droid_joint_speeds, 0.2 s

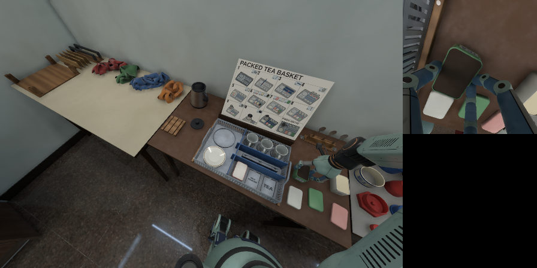R joints 15 32 107 4 33 73, 446 -129 48, 0 0 -100, -4 -100 0, 38, tips 0 -58 148, 9 7 147, -8 7 147. Torso joints 263. Base. Head 28 58. Camera 35 243 698, 47 25 -85, 48 -88 0

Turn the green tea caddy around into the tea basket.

[-0.02, -0.35, 0.06, -0.04, 0.30, -0.32, 0.84, 0.000, 0.000, 0.000, 0.000, 0.000, 0.000, 0.000, 0.000, 0.000, 0.000, 0.000, 0.000, 0.00, 0.00, 0.00]
